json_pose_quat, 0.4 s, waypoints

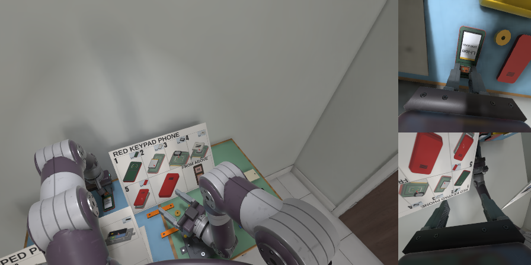R 339 104 186, 59 81 0, -81 59 1, 75. L 467 434 21, 1 0 -100, -43 90 0, 24. Base. Camera 25 2 831, 72 0 -69, 0 -100 0
{"right": {"position": [0.339, 0.104, 0.186], "rotation": [0.627, -0.318, 0.632, 0.325], "gripper": 0.075}, "left": {"position": [0.467, 0.434, 0.021], "rotation": [0.003, -0.221, 0.975, 0.000], "gripper": 0.024}, "base": [0.000, 0.000, 0.000]}

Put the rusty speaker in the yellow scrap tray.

{"left": {"position": [0.467, 0.434, 0.022], "gripper": 0.018}}
